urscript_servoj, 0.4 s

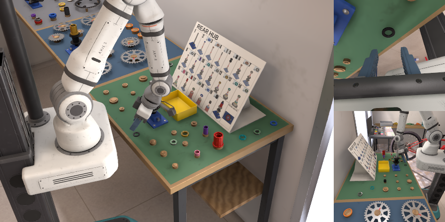R joints -10 30 144 33 35 7, 268 109 56, -44 23 -87, -47 -88 0, 41. Torso joints 536. Camera 106 -1068 1023, 19 77 -61, 97 -26 -3
servoj([-0.1825, 0.5251, 2.5069, 0.5700, 0.6138, 0.1152])
rq_move(160)
set_torso([0.536])

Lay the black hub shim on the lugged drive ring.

servoj([-0.1869, 0.5761, 2.5041, 0.6133, 0.5692, 0.0668])
